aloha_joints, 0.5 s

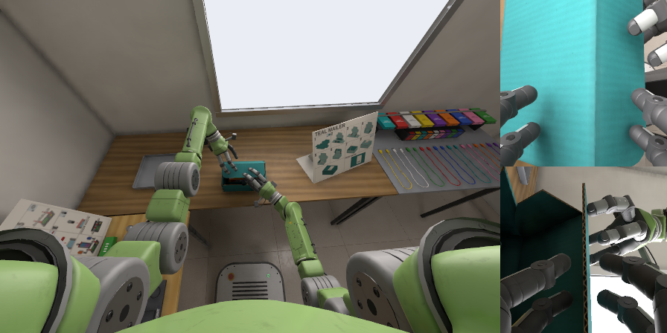R joints -4 -18 19 73 131 -56 -113, 524 -2 169, 69 71 14, -20 0 98, 23, tips 19 -18 146, 18 21 146, -18 20 146, -18 -18 146. L joints -2 33 43 14 76 -133 59, 581 74 178, -28 -42 -86, -95 0 31, 80, tips 18 48 147, 18 -48 147, -18 -48 147, -18 51 147. Torso joints 775. Base. Camera 106 -2 831, 57 -1 -82, -2 -100 0
[-0.031, 0.577, 0.742, 0.251, 1.321, -2.323, 1.023, 0.64, 0.018, 0.048, 0.147, 0.018, -0.048, 0.147, -0.018, -0.048, 0.147, -0.018, 0.051, 0.147, -0.061, -0.316, 0.328, 1.283, 2.295, -0.986, -1.971, 0.19, 0.019, -0.018, 0.146, 0.018, 0.021, 0.146, -0.018, 0.020, 0.146, -0.018, -0.018, 0.146, 0.775, 0.000, 0.000, 0.000]

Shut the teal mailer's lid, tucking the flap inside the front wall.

[-0.032, 0.586, 0.725, 0.256, 1.314, -2.312, 1.015, 0.64, 0.018, 0.048, 0.147, 0.018, -0.048, 0.147, -0.018, -0.047, 0.147, -0.018, 0.045, 0.146, 0.196, -0.525, 0.659, 1.397, 1.695, -1.345, -0.977, 0.29, 0.019, -0.025, 0.146, 0.018, 0.027, 0.146, -0.018, 0.026, 0.147, -0.018, -0.026, 0.146, 0.775, 0.000, 0.000, 0.000]
